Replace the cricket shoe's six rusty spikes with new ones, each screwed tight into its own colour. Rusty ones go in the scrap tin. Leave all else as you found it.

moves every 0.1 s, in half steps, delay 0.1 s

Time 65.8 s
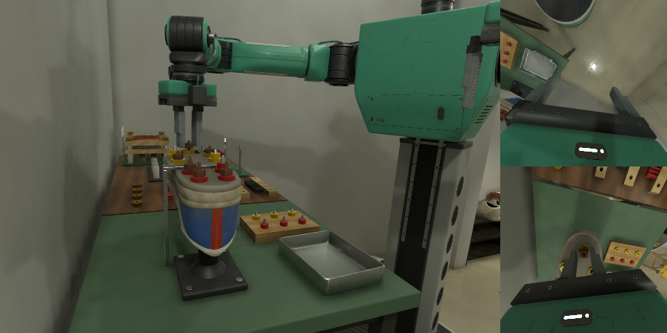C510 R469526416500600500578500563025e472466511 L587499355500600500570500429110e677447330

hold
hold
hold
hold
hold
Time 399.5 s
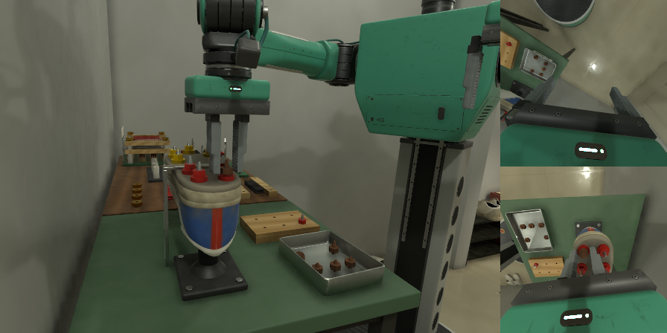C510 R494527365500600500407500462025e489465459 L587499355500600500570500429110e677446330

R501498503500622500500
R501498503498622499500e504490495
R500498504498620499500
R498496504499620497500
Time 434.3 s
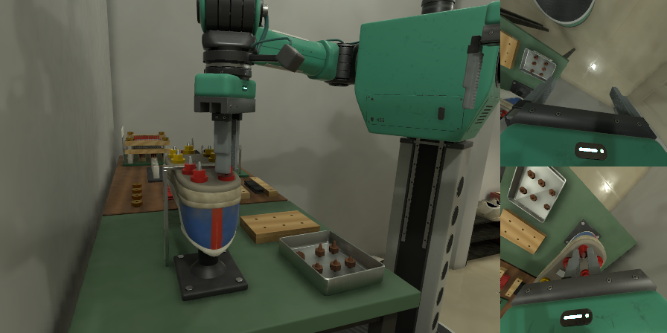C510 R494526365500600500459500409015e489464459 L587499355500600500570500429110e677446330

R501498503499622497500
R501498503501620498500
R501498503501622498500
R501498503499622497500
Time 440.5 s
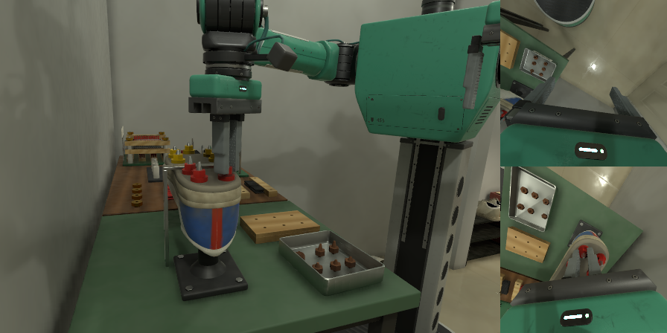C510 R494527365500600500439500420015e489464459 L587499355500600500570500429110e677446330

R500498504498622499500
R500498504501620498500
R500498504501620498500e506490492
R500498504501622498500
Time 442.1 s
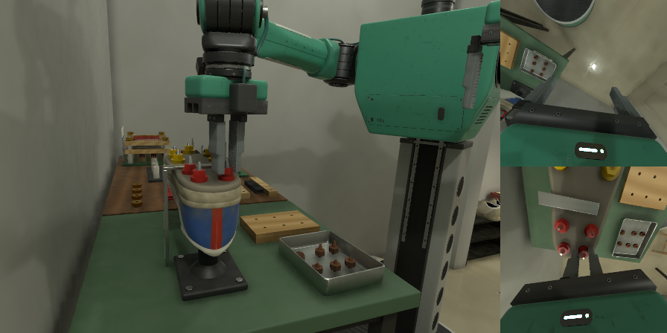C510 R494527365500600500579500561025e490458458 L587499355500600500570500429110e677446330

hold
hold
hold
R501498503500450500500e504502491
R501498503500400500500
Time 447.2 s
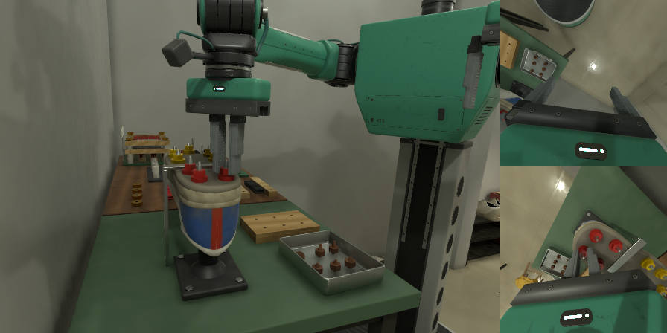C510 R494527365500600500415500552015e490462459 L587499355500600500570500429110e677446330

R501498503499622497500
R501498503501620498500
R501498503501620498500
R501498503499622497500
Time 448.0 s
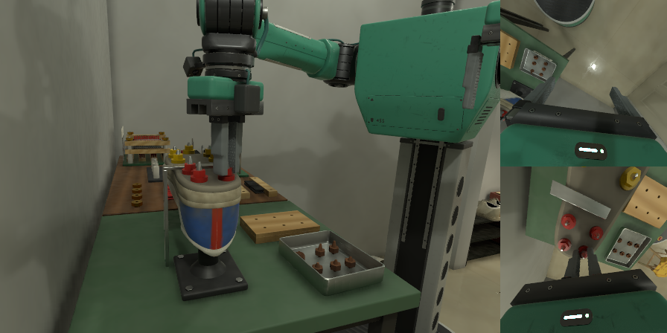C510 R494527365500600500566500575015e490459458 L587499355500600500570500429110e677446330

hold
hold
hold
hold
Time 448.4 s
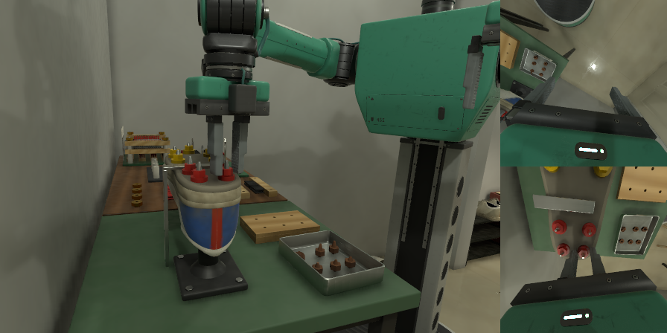C510 R494527365500600500581500559025e491457458 L587499355500600500570500429110e677446330

hold
R500498504500450500500
R500498504500400500500
R499498502499380502500
R499498502499380502500
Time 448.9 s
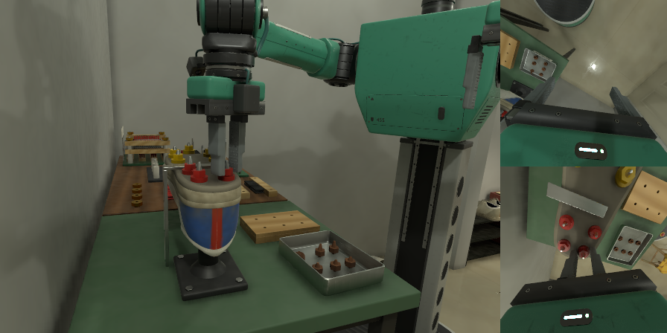C510 R494527365500600500555500583025e490459458 L587499355500600500570500429110e677446330

R501498503499378502500
R500498504500378500500
R500498504499380502500
R501498503499380502500
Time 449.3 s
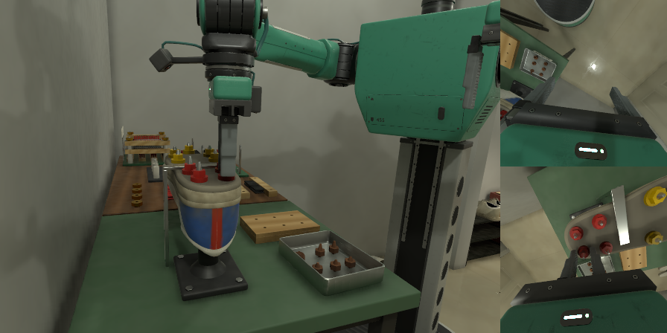C510 R494527365500600500470500595025e490461458 L587499355500600500570500429110e677446330

R501498503499378502500
R501498503499378502500
R500500504499380502500
R501498503500380500500
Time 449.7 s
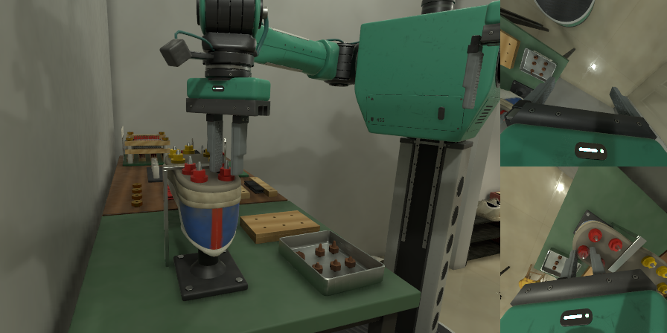C510 R494527365500600499407500536025e489463459 L587499355500600500570500429110e677446330

R501498503500378500500e504502495
R501498503499378502500
R501498503499378502500
R500496504499378502500
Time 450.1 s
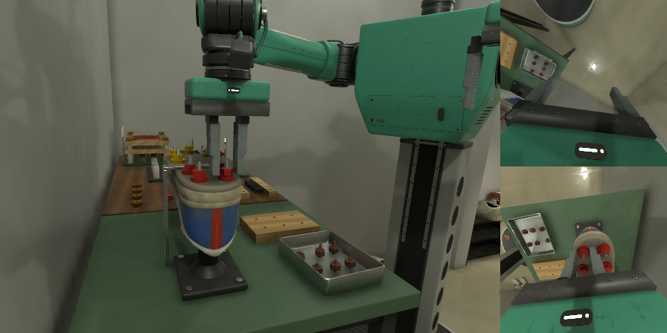C510 R494527365500600499414500449025e489463459 L587499355500600500570500429110e677446330

R500498504499380502500
R498498504499378502500
R499500502501378503500
R501498503502380501500
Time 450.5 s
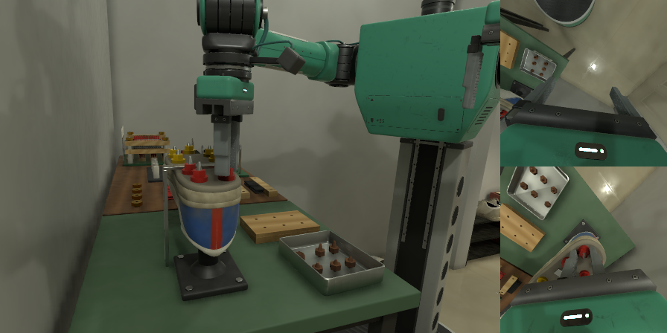C510 R494527365500600499486499401025e489465459 L587499355500600500570500429110e677446330

R503498504500380500500
R500498504499382502500
R498498504499396502500
R499498502500416500500
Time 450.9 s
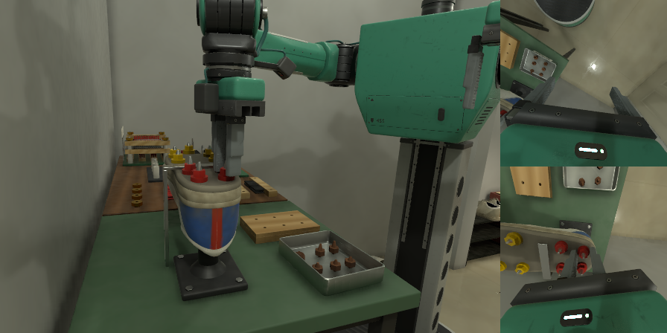C510 R494527365500600499568499427025e489466459 L587499355500600500570500429110e677446330

R501498503500450500500
R501498503500482500475
hold
hold
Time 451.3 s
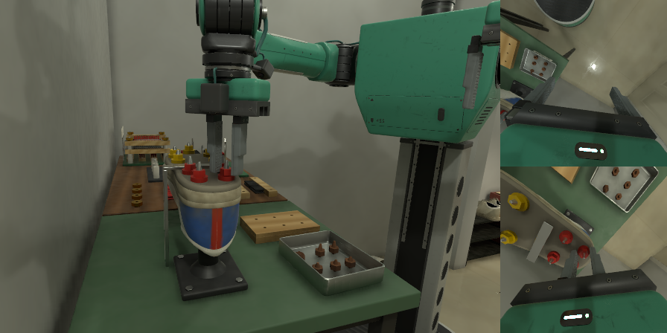C510 R494527365501600500591499460017e489467459 L587499355500600500570500429110e677446330

hold
hold
hold
R500498504500546500500
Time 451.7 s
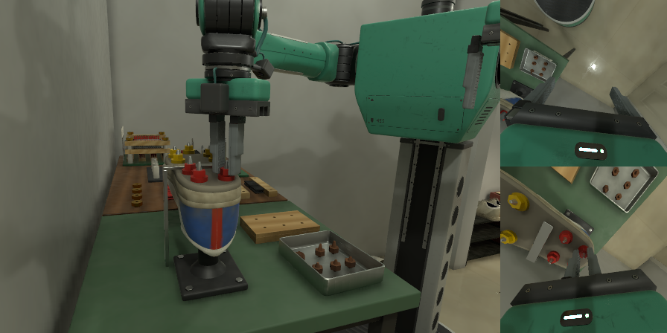C510 R494527365501600500591499459015e489467459 L587499355500600500570500429110e677446330

R500498504500592500500e503492499
R500498504500610500500
R501498503500612500500
R501498503499614497500
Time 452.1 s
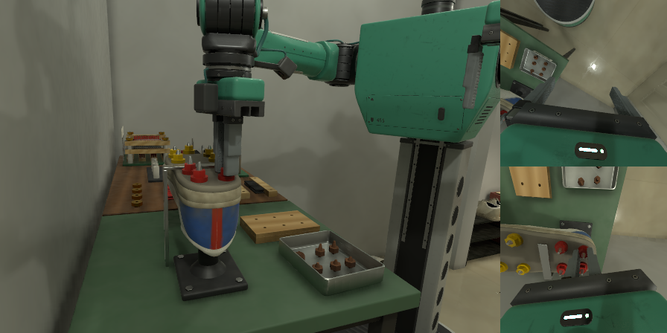C510 R494527365500600500549500413015e489465459 L587499355500600500570500429110e677446330

R501498503499612497500
R501498503500612500500
R501498503500612500500
R501498503499612497500
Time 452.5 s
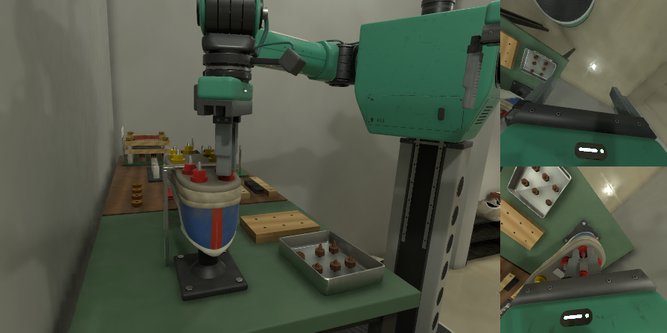C510 R494527365500600500468500405015e489465459 L587499355500600500570500429110e677446330

R501498503499612497500
R501498503498612499500
R501498503500612500500
R501498503500612500500e505492494
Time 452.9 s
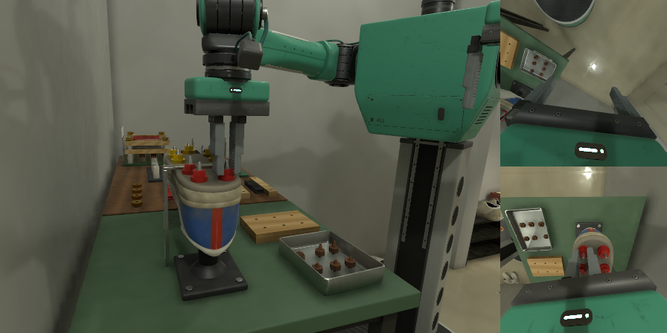C510 R494527365500600500409500459015e489464459 L587499355500600500570500429110e677446330

R501498503498612499500
R501498503499612497500
R501498503499612497500
R501498503501612498500
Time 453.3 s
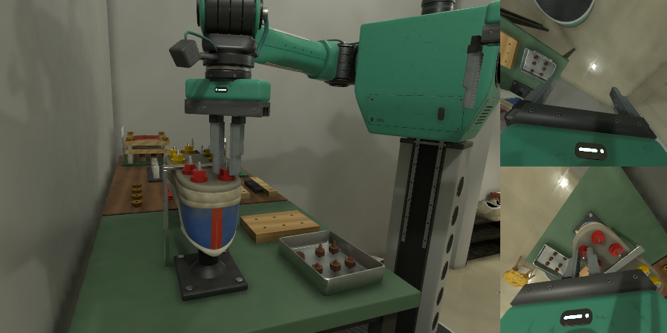C510 R494527365500600500408500540015e489463459 L587499355500600500570500429110e677446330

R501498503501608498500
R501498503498586499500
R501498503498560499500
R501498503499542497500
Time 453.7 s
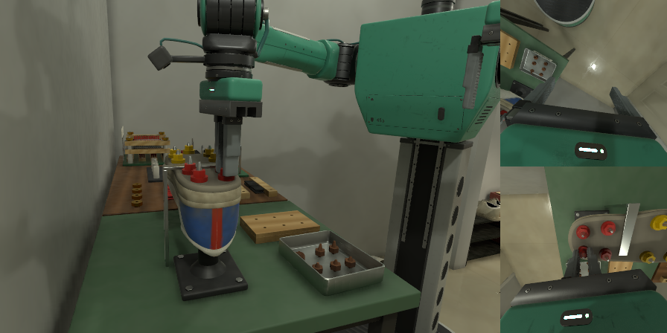C510 R494527365500600500455500589015e490462459 L587499355500600500570500429110e677446330

R501498503499534497500
R501498503498532499500
R501498503500532500500
R501498503500532500500
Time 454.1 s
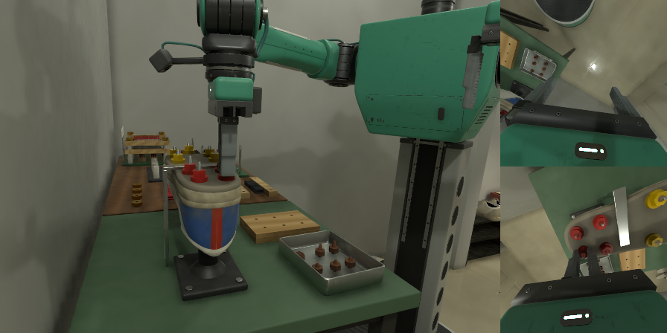C510 R494527365500600500480500598015e490461459 L587499355500600500570500429110e677446330

R501498503498532499500e503494493
R501498503498532499500
R501498503500530500500
R501498503500530500500
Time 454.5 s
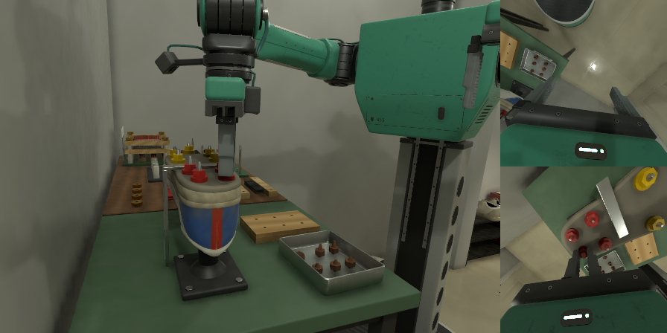C510 R494527365500600500504500600015e490460458 L587499355500600500570500429110e677446330

R501498503498530499500
R501498503498524499500
R501498503498516499500
R499498502500514500500
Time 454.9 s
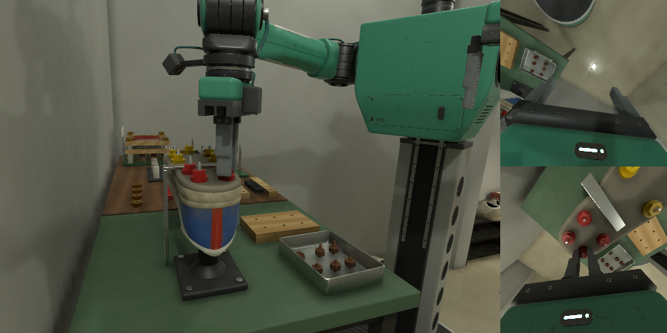C510 R494528365500600500522500598015e490459458 L587499355500600500570500429110e677446330

R501498503500496500500
hold
hold
hold
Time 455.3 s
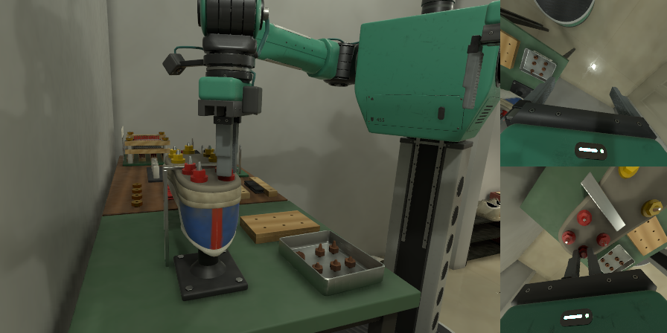C510 R494528365500600500521500598015e490459458 L587499355500600500570500429110e677446330

hold
R500498504500500500510
hold
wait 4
R501474503
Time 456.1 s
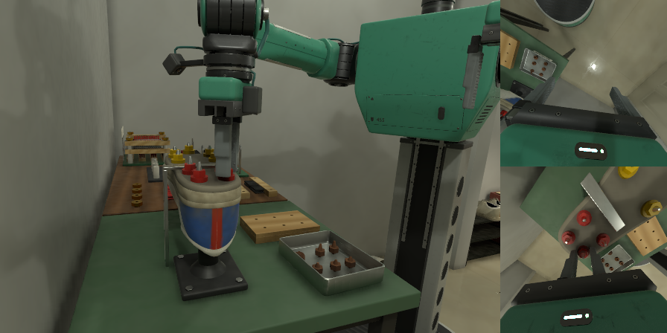C510 R494528365500600500521500598025e490459458 L587499355500600500570500429110e677446330

R502446505500498500500
R506414512500488500500
R511394523500474500540
R525396550500458500540
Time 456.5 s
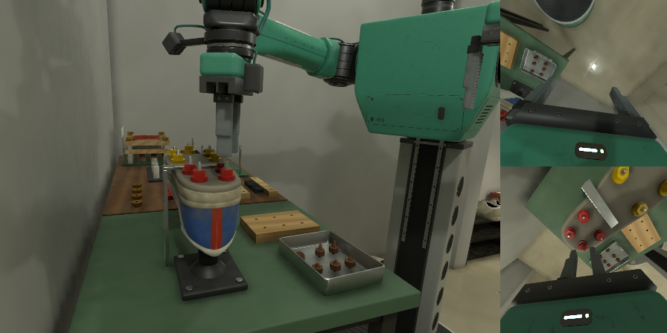C510 R494518365500600500517500598025e490454460 L587499355500600500570500429110e677446330

R537414575500448500540
R546438593500444500540
R549460597500442500540
R541478582500442500522
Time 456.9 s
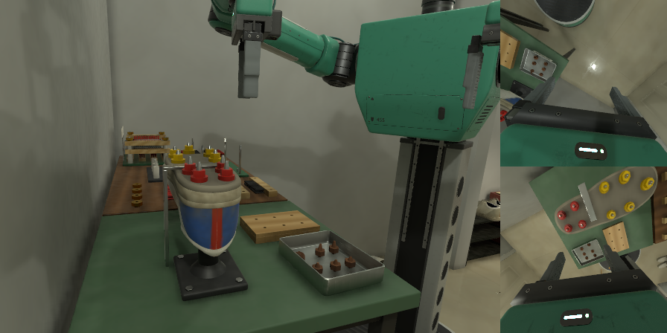C510 R501499379500600499482501598088e485445472 L587499355500600500570500429110e677446330

R532486559501444498500
R521492539503454499500
R513494524502466501500
R507496514500480500500
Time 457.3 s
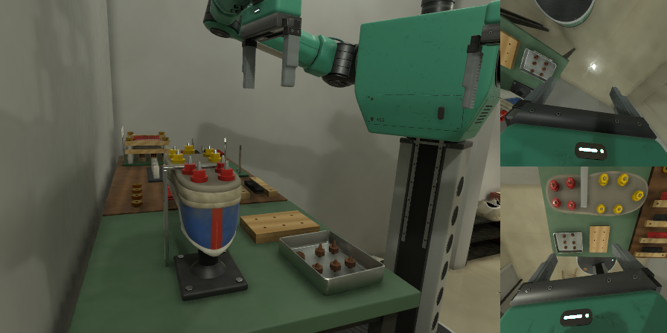C510 R508495392500600499445500584110e481444483 L587499355500600500570500429110e677446330

hold
hold
hold
hold
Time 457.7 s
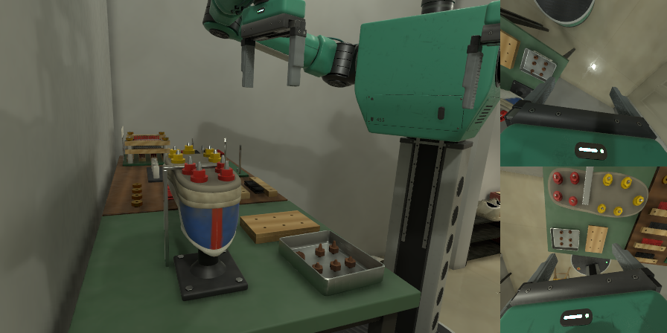C510 R509495394500600499438500578110e480444484 L587499355500600500570500429110e677446330

hold
hold
hold
hold
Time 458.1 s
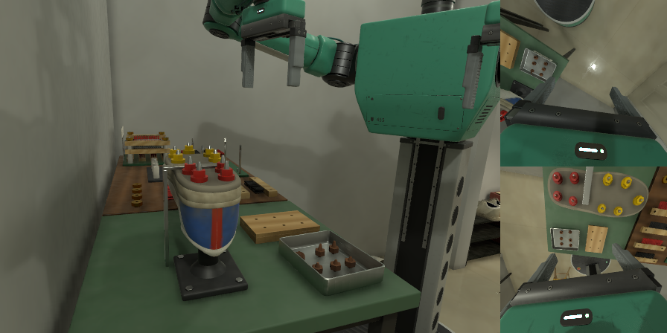C510 R509495394500600500438500579110e480444484 L587499355500600500570500429110e677446330

hold
hold
hold
hold
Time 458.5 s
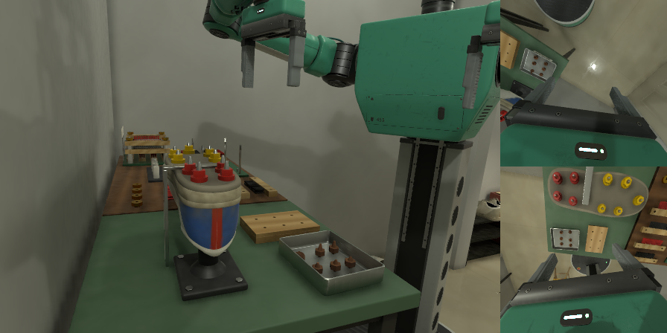C510 R509495394500600500438500579110e480444484 L587499355500600500570500429110e677446330

done
